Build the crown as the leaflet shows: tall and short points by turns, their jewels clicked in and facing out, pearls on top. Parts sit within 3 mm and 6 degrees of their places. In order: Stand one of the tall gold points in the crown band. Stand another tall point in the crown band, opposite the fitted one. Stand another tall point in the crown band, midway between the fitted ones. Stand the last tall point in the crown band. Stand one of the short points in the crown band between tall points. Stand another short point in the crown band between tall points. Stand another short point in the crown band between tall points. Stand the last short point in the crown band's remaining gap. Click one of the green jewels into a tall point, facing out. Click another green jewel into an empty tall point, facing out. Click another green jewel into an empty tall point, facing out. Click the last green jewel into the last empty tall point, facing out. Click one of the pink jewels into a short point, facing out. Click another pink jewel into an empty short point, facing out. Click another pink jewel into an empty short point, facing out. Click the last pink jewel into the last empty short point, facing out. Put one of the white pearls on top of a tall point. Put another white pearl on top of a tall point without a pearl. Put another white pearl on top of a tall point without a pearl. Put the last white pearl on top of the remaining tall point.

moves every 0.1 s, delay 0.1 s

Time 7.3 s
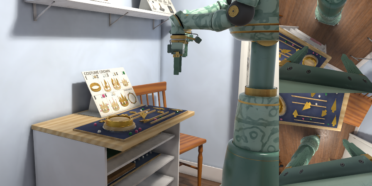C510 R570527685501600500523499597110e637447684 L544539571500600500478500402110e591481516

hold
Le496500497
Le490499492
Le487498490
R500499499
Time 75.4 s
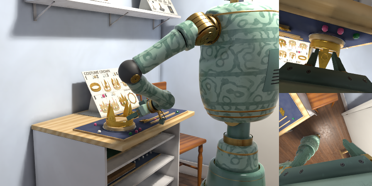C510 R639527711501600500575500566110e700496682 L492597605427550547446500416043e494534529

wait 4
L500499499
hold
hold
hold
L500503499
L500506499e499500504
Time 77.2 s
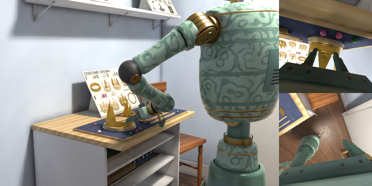C510 R639527711501600500575500566110e700496682 L492600604428550548445500416053e494534530

L527488501490507505500
L535488511483514510503e504510518
L537491521478518514500e505512530
L535493527474521516500e506513538
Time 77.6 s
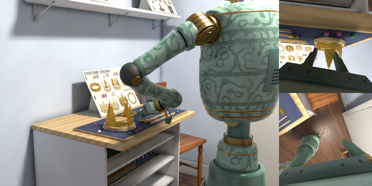C510 R639527711501600500575499566110e700496682 L503595605429551549437485424056e495537532

L532495530473522517500e507510541
L529497531473523517500e507506543
L526497531474523517500e507500544
L524498531474524517500e507496544
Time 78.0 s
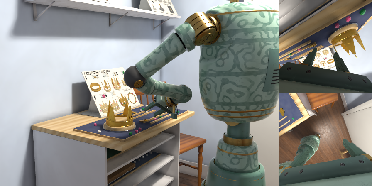C510 R639527711501600500575499566110e700496682 L517593618432553551427443462056e498541550

L522498532474525518500e508491545
L519499532474525518500e508486546
L516500532475525519500e509481546
L514500532475525519500e511477545
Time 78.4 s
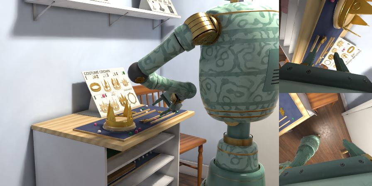C510 R639527711501600500575499566110e700496682 L527593634437556554447418523056e503535575

L513500533475525519500e513474543
L511501534476526519500e515472541
L509502535477526519500e517471538
L507502536477526519500e517478530
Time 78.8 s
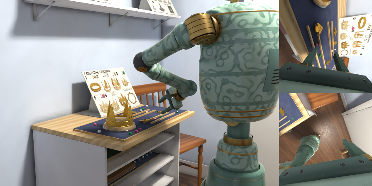C510 R639527711501600500575499566110e700496682 L533594649441558557489425565056e510524593

L505502538477526520500e516488520
L503503540478526520500e516493516
L501504542479526520500e516495514
L500504542480526520500e516499512
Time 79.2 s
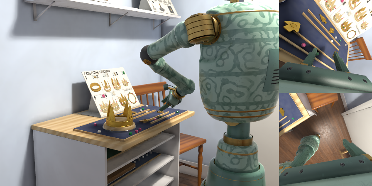C510 R639527711501600500575499566110e700496682 L534595664445560558532451581056e516520600

L499504541481525518500e515505508
L499504538483523517500e515509504
L499503528488518513500e512510502
L499502517493512508500e507508500
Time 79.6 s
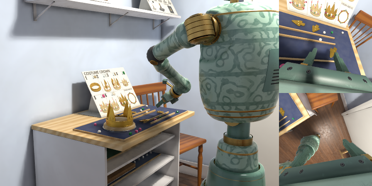C510 R639527711501600500575499566110e700496682 L534597682449561560570490571056e524522604

L499502508497506504500e502505499
L499501502499502501500
hold
hold
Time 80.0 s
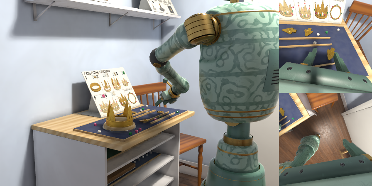C510 R639527711501600500575500566110e700496682 L534598687450562561578500563056e526524605

hold
hold
L500500499
L500501498
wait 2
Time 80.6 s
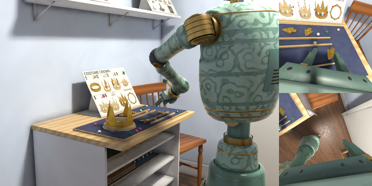C510 R639527711501600500575500566110e700496682 L534598687451562561578500563056e525524604

L500499500
hold
B501504495
B505515482
B510528465
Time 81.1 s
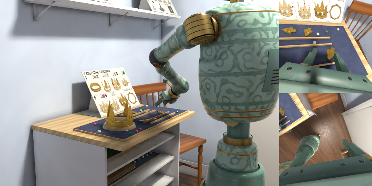C510 R640527711501600500576500565110e700496681 L534598687451562562579500562056e525524605

B514539451
B516545443
B517546443
B515541450
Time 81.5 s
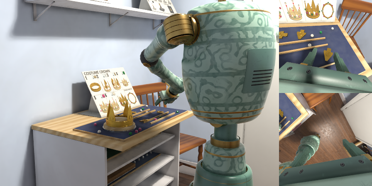C510 R643527698501600500585499553110e699496662 L535598692461562569587500549056e515524611

B511530462
B505516480
hold
hold
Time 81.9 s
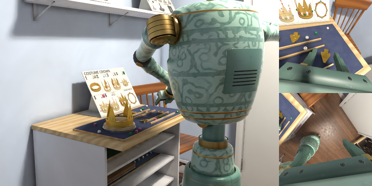C510 R644527691501600500589499545110e696496647 L536598694468562572591500541056e507524617

hold
hold
hold
hold
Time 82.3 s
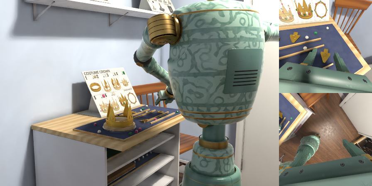C510 R644527691501600500589499545110e696496647 L535598694468562572591500541056e507524616

L501505503
L501510507e509511497
L502510507e509513496
L501508504e506510496
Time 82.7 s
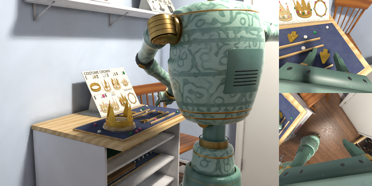C510 R644527691501600500589499545110e696496647 L536602697468562572591500541056e510528616

L500504502
hold
hold
L499503501501501500500
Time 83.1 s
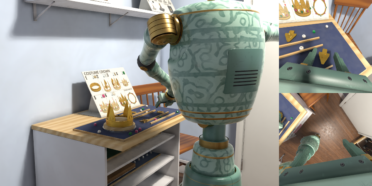C510 R644527691501600500589500545110e696496647 L536603697468562572591500541056e511529615

L499506503
L499510504
L498513506501500500500
L497513506e513514494
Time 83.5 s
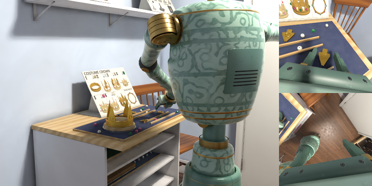C510 R644527691501600500589499545110e696496647 L535607699468561573592500540056e515532614

L497512505e511513494
L498509503e509508496
L499505501
L500502501
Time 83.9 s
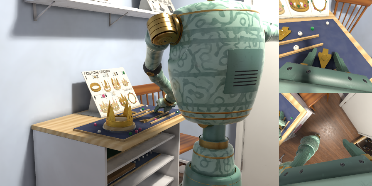C510 R644527691501600500589500545110e696496647 L534611701468561573591500540056e519536612

hold
L500502499
L500502499500500499460
L499502499500500499460
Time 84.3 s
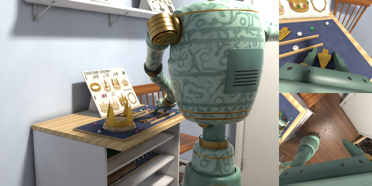C510 R644527691501600500589500545110e696496647 L534611701468560573592500540043e519536612

L500502499499500499460
L500502499499500499490
L500502499500500499490
L500502499500500499490
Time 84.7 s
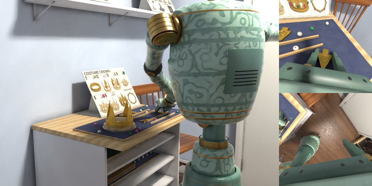C510 R644527691501600500589500545110e696496647 L534611701468560573592500540043e519536612

hold
hold
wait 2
L500502499499500499510
L500502499499500499504
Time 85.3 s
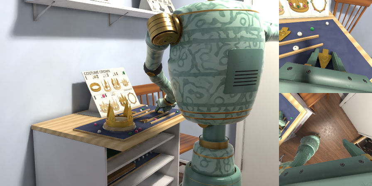C510 R644527691501600500589500545110e696496647 L534611701468560573592500540043e519536612

hold
L500504499
hold
hold
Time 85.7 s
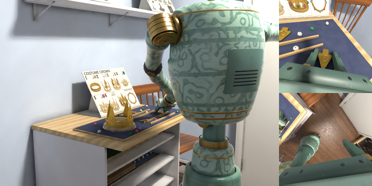C510 R644527691501600500589500545110e696496647 L534611701468560573592500540047e519536612

L500504499500499499460
L500504499499499499460
L500504498499500499490
L500504498499500499490
